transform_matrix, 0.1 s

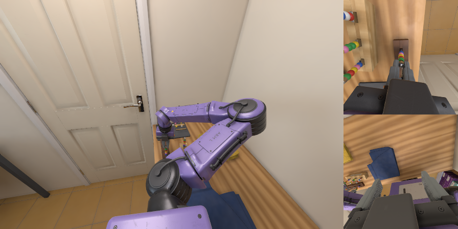R 355 47 496, 0 0 -100, 0 -100 0, 94. L 75 555 118, 0 0 -100, -99 15 0, 12. Base. Head 84 33. Camera 60 89 635, 9 83 -55, 99 -10 0
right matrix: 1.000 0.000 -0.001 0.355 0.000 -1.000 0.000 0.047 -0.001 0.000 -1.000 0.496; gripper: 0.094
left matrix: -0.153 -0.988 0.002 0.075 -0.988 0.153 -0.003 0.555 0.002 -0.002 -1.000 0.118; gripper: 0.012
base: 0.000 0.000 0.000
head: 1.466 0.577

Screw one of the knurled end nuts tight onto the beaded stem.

right matrix: 1.000 0.000 -0.001 0.355 0.000 -1.000 0.001 0.047 -0.001 -0.001 -1.000 0.496
left matrix: -0.153 -0.988 0.002 0.075 -0.988 0.153 -0.001 0.555 0.001 -0.002 -1.000 0.112; gripper: 0.007
